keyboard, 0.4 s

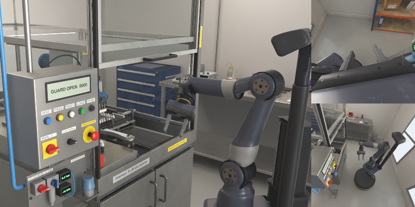R 80 450 1266, -31 68 -66, -95 -19 24, 53. Camera 1656, 1 26 97, 100 -3 0

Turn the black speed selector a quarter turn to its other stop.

> a47 f18 s5 i26 q18 j2 x13
